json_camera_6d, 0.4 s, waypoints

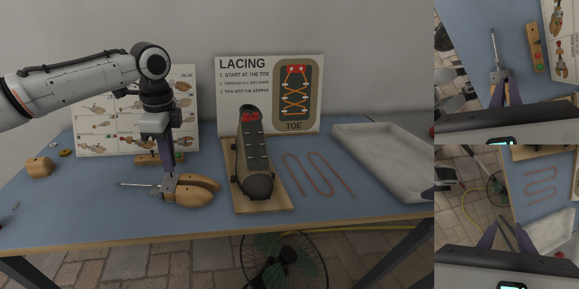R 375 113 329, 13 58 80, 29 -80 53, 48. L -125 54 515, 0 81 58, 6 -58 81, 11. Base. Head 4 36. Camera 427, 0 -81 -58
{"right": {"position": [0.375, 0.113, 0.329], "rotation": [-0.947, -0.164, 0.276, 0.292, -0.797, 0.529], "gripper": 0.048}, "left": {"position": [-0.125, 0.054, 0.515], "rotation": [-0.998, -0.035, 0.053, 0.063, -0.579, 0.813], "gripper": 0.011}, "base": [0.000, 0.000, 0.000], "head": [0.076, 0.620]}

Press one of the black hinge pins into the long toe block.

{"right": {"position": [0.375, 0.113, 0.329], "rotation": [-0.947, -0.164, 0.276, 0.292, -0.797, 0.529], "gripper": 0.048}, "left": {"position": [-0.125, 0.056, 0.516], "rotation": [-0.998, -0.034, 0.053, 0.063, -0.579, 0.813], "gripper": 0.000}, "base": [0.000, 0.000, 0.000], "head": [0.076, 0.620]}
